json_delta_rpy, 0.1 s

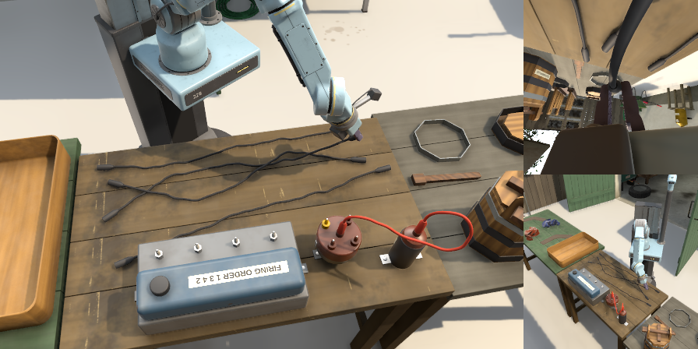R 651 137 106, 23 47 -85, -97 5 -24, 14. Base. Camera 1018 -512 923, -44 38 -82, 66 76 0

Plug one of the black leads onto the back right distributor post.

{"arm": {"position": {"x": 4.3, "y": -10.9, "z": 7.9}, "rotation": {"roll": -2.8, "pitch": -1.5, "yaw": 2.7}, "grip": 0.00}}
